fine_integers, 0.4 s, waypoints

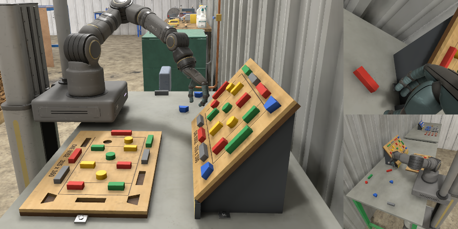R 459 -68 95, -9 -7 -99, 71 -70 -2, 36, tips 13 15 104, 18 64 105, 3 64 106. Base. Camera 424 -1124 433, -5 94 -34, 100 5 -1
45878,-6751,9547,28672,12046,-1688,3608,1260,1499,10426,1775,6354,10550,297,6379,10552,0,0,0

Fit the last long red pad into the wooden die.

51613,-5935,5101,28945,12112,6,3588,1265,1437,10427,1772,6392,10544,300,6378,10556,-21,-5,0
